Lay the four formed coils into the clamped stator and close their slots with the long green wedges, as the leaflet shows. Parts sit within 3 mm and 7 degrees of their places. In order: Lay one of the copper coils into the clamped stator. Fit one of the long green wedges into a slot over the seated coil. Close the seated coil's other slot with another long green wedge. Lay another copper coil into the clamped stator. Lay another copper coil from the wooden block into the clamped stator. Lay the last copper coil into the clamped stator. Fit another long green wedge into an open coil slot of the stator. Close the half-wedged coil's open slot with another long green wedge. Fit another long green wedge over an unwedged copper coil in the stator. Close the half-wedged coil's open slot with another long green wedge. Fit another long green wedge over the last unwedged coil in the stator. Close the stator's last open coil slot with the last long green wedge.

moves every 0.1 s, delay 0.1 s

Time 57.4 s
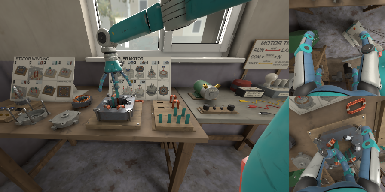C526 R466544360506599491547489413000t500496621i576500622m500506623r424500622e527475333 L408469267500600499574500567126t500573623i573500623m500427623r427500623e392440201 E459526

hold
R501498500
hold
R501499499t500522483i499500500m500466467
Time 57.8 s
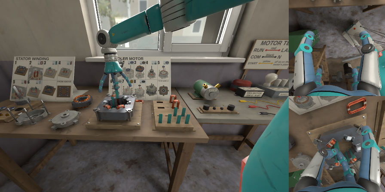C526 R466544360506599491547489413000t500496621i576500622m500506623r424500622e527475333 L408469267500600499574500567126t500573623i573500623m500427623r427500623e392440201 E459526

R501503499
R501507500
R500511499
R501513499
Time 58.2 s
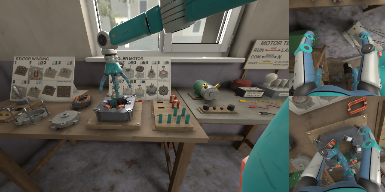C526 R466546360506599491547489413000t500496622i575500622m500506622r424500622e527476333 L408469267500600499574500567126t500573623i573500623m500427623r427500623e392440201 E459526

R501512499
R501509499
R501505499
hold
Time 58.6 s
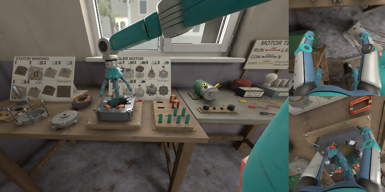C526 R466552360506599491547489413000t500496622i575500622m500506622r424500622e526479332 L408469267500600499574500567126t500573623i573500623m500427623r427500623e392440201 E459526

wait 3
R501499499t500517488m500472477
Rt500506497m500489494
R501497499t500499500m500501500
R501493499t500498500m500502500
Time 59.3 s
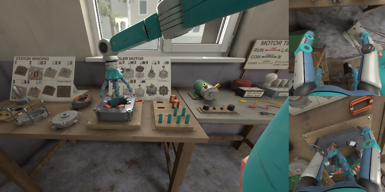C526 R466552360505599491547490413000t500495622i575500622m500506623r424500622e526480332 L408469267500600499574500567126t500573623i573500623m500427623r427500623e392440201 E459526

R501488499t500497499m500503499
R503483499t500497499m500504499
R517480498500503500500t500487500i510500495m500513500r490500495
R535481498501506501500t500485501i512500494m500515501r487500493
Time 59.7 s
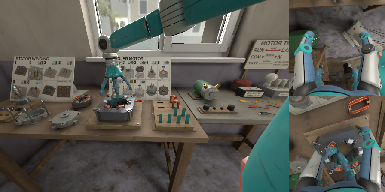C526 R467548359506599491547490413004t500492622i575500622m500509622r424500622e527477333 L408469267500600499574500567126t500573623i573500623m500427623r427500623e392440201 E459526

R552488497502509501500i512500493r487500492
R562496495502512501500i511500492r491500494
R566501494502512501500i510500493r493500494
R565501493502512500500t500499500i508500494r493500494
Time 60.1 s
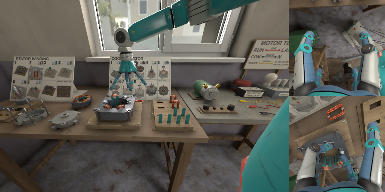C526 R487544359503600493535493407032t500477623i588500615m500523623r411500615e551469340 L408469267500600499574500567126t500573623i573500623m500427623r427500623e392440201 E459526

R565500494502512500500r496500497
R566501494502512501500r498500498
R566501494502512501500r497500497
R565501495502512500500r497500498
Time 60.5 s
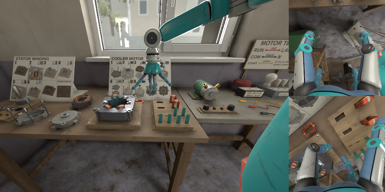C526 R516545357501600497517497402034t500476623i596500609m500524623r406500611e579463338 L408469267500600499574500567126t500573623i573500623m500427623r427500623e392440201 E459526

R559507495502511500500
R549514496501509500500
R530517497501506500500
R513515499501503500500r499500499
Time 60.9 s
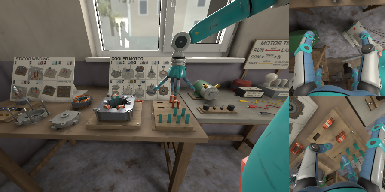C526 R541549355500600499501499400034t500476623i596500609m500524623r404500609e599460330 L408469267500600499574500567126t500573623i573500623m500427623r427500623e392440201 E459526

R503509499
hold
R500499500
hold
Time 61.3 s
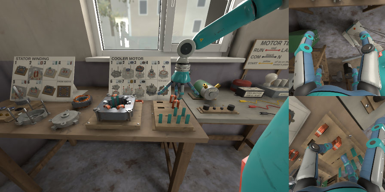C526 R544553355500600500498500400034t500476623i596500609m500524623r405500610e601461329 L408469267500600499574500567126t500573623i573500623m500427623r427500623e392440201 E459526

R500499500t500504500m500495500
R500505500e497500502
R500511500500501500500t500504500m500495500e494503504
R499512501t500504500m500494500e495506504
R500511500t500504500m500494500e496504503
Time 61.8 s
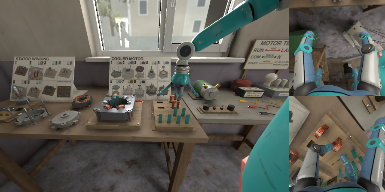C526 R544556355500600500497500400026t500480623i596500609m500520623r405500610e599462330 L408469267500600499574500567126t500573623i573500623m500427623r427500623e392440201 E459526

R501506500500500501500t500504500m500494499
R501502500t500504500m500494499
R501500499t500504500m500494500
Rt500504500
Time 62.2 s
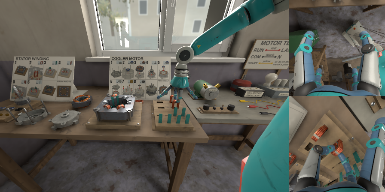C526 R544559355500600500497500400015t500485623i596500609m500513623r405500610e598463331 L408469267500600499574500567126t500573623i573500623m500427623r427500623e392440201 E459526

R500499499t500505500m500495500
Rt500505498m500492496r499500499
R500498500t500514491i498500502m500478484r501500501
R500496500t500522483i495500504m500467471r504500503
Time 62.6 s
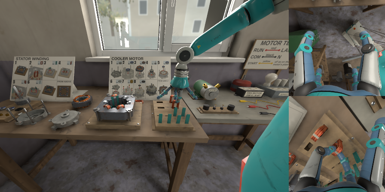C526 R544560355500600500497500400009t500488623i596500609m500510624r405500610e598463331 L408469267500600499574500567126t500573623i573500623m500427623r427500623e392440201 E459526

R500488500t500525481i493500505m500466469r506500505
R500478499500499500500i494500505r506500505
R500463499500492500500i495500504r505500504
R495450499500484500500i494500504r504500503
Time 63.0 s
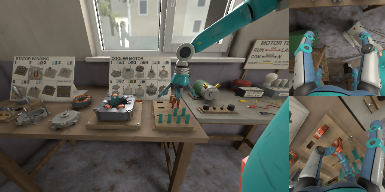C526 R544555355500600500498500400006t500489622i590500614m500509622r410500614e599461330 L408469267500600499574500567126t500573623i573500623m500427623r427500623e392440201 E459526

R477451497500475500500r503500502
R458461495500468500500
R443478495499466499500i496500503
R435492494500468499500i495500503m500467471r502500501
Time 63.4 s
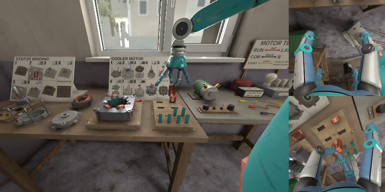C526 R534536354499600500533500406006t500489622i584500618m500509622r415500617e598456330 L408468267500600499574500567126t500573623i573500623m500427623r427500623e392440201 E459526

R432499493500470500500e442509522
R432499493500470501500i500500499r503500502e439508517
R433498493500469500500i500500499r503500502e439508511
R433499493500469500500i499500500
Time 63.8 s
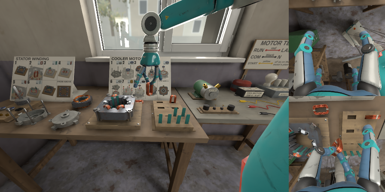C526 R505535351500600499573499431006t500489622i579500620m500509622r417500618e574460339 L408469267500600499574500567126t500573623i573500623m500427623r427500623e392440201 E459526

R433499493501470501500i495500502r501500500
R434500493501470501500
R442507493501472500500
R453516494500476500500r503500501
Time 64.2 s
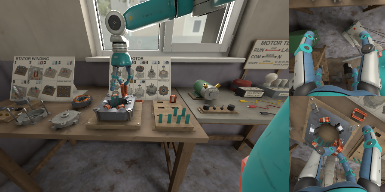C526 R472535348501600499597499477006t500489622i576500621m500509622r419500620e539467338 L408469267500600499574500567126t500573623i573500623m500427623r427500623e392440201 E459526

R473519497500484501500
R491518499501492501500r504500502
R500510500501497501500r504500502
hold
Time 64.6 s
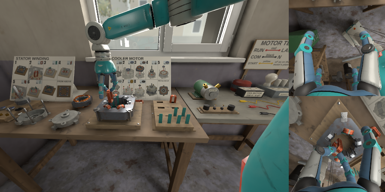C526 R462543347501600500600499497006t500489622i575500622m500509622r422500621e532472335 L408469267500600499574500567126t500573623i573500623m500427623r427500623e393440201 E459526

hold
hold
hold
hold
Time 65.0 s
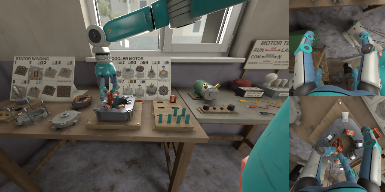C526 R462544347500600500600500497006t500489622i575500622m500509622r425500622e532473335 L408469267500600499574500567126t500573623i573500623m500427623r427500623e392440201 E459526

hold
R501498499
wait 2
Ri507500497r493500496
Ri515500491r486500492
R501498499i515500491r485500491
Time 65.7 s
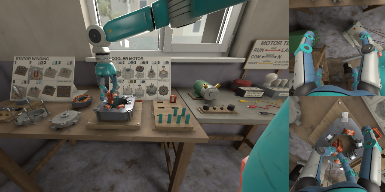C526 R462544347500600500600500497006t500489622i579500620m500509622r422500621e532472335 L408469267500600499574500567126t500573623i573500623m500427623r427500623e392440201 E459526

Ri514500490r486500490
Ri512500491r489500491
Rr492500493
hold
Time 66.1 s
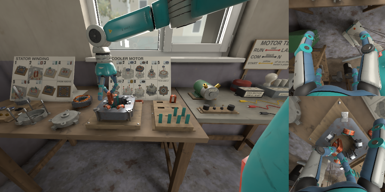C526 R462544347500600500600500497006t500489622i596500609m500509622r406500610e532472335 L408469267500600499574500567126t500573623i573500623m500427623r427500623e392440201 E459526

hold
hold
R500504499
R500511499
R500518499499501500500
